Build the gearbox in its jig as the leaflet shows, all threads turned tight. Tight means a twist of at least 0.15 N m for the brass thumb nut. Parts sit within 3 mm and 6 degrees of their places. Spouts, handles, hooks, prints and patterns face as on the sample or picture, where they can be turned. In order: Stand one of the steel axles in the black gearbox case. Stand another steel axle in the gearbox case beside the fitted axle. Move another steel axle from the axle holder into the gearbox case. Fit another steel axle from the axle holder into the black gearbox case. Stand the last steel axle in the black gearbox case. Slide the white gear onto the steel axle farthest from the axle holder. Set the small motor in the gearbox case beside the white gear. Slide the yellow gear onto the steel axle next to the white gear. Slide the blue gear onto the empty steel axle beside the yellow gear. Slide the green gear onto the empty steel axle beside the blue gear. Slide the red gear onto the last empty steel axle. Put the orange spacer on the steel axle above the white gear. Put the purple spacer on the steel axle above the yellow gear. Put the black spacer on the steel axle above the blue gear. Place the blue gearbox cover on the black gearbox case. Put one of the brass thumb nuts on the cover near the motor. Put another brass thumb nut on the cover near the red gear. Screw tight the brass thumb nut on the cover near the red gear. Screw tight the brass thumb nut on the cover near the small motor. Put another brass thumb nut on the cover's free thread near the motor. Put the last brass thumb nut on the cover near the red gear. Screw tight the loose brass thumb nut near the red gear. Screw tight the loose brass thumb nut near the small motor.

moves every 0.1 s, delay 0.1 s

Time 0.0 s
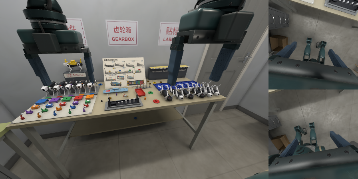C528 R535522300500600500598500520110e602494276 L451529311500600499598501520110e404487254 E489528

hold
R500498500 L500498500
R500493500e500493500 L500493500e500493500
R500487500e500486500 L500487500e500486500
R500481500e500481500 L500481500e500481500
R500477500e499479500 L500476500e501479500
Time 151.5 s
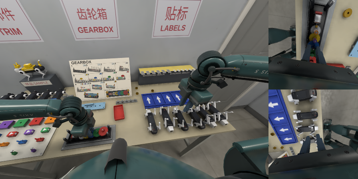C542 R555585312500600500522500402021e622525278 L443622298500600500495500600018e378540270 E492542

L495478510
L489483520500499500500
L481489535499498500500e500491500
L475494548500498501500e504493506
L472499554500498501500e508499511
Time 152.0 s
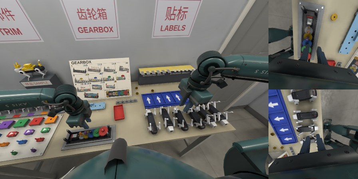C542 R555586313500600500522500402021e622525278 L438612307500600499493501600026e377535269 E492542

L472503555500497500500e510504514
L471505555500497500500e513505517
L471507554500498500500
L475511548500498501500
L479513541501498501500
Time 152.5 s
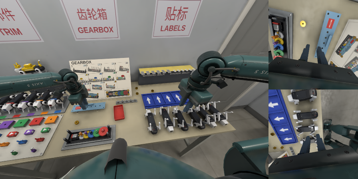C542 R555586312500600500522500402021e622525278 L423614337500600498489502599026e384537277 E492542

L486514528
L492513515
L497508506
L499503502
L500501500500499500500
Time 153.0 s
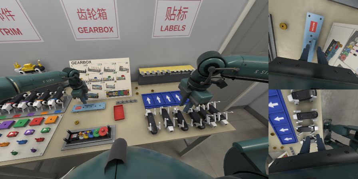C542 R555586312500600500522500402021e622525278 L416620350500600499487501599026e390542284 E492542

hold
hold
L504511500
L508521501
L507525501
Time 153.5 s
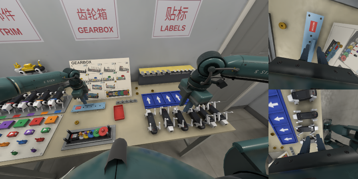C542 R555586313500600500522500402021e622525278 L417624350500600499486501599026e392544285 E492542

L503521501
L501512500
L500504500
hold
L500500500500499500474
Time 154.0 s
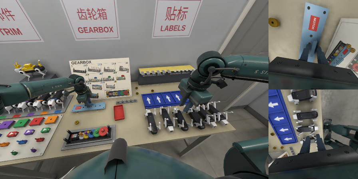C542 R555586312500600500522500402021e622525278 L418631350500600499486501599026e393547286 E492542

hold
hold
hold
hold
hold
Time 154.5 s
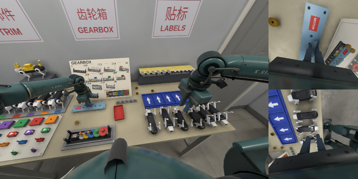C542 R555586312500600500522500402021e622525278 L418631350500600499485501599011e393547286 E492542

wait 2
L500489499
L501477496
L505469490
L510468481
L517470469e484479485
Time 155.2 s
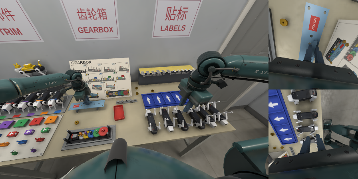C542 R555586312500600500522500402021e622525278 L421619346499600499485501599011e389541282 E492542

L522474458499501500500e483479482
L525480452
L525486451
L522494457
L519500465
